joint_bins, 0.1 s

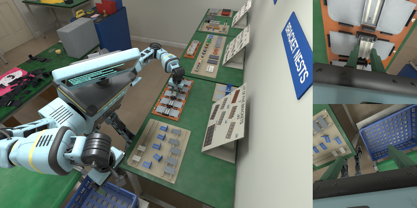R joints 4 136 41 99 131 -88 35, 469 -312 311, 0 0 -100, 0 -100 0, 110. L joints 138 96 -115 127 -95 92 -49, 323 461 45, -10 4 -99, -98 -17 9, 28. Torso joints 367. Base. Camera 729 -397 923, -39 56 -73, 84 54 -3

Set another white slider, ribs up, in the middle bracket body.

128 128 128 128 128 128 128 255 127 127 127 128 127 126 128 58 128 128 128 128
